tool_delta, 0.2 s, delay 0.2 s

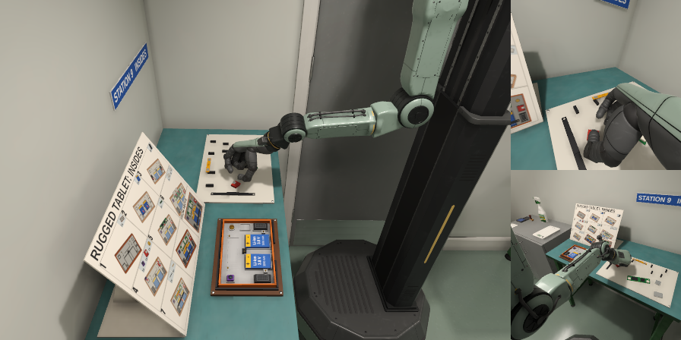R -48 727 907, -34 89 -31, -66 0 75, 16, tips 22 32 129, 23 81 131, 7 52 90, -13 48 80. Camera 761, 2 61 79, 100 -3 0

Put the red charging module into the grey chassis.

R499501497514500473501t500500500i500500500m500500500r500500500
